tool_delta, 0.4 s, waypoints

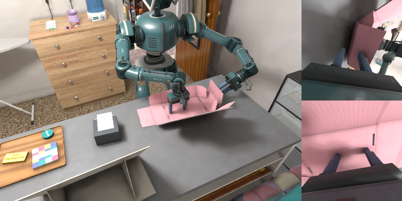R 126 790 807, 0 100 -1, -94 0 -34, 76. L 369 735 888, -79 58 -21, -56 -82 -15, 41. Base. Camera 805, -2 66 75, 100 3 0

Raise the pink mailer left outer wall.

R498501518500499499501 L500544542488499500508 B500500500
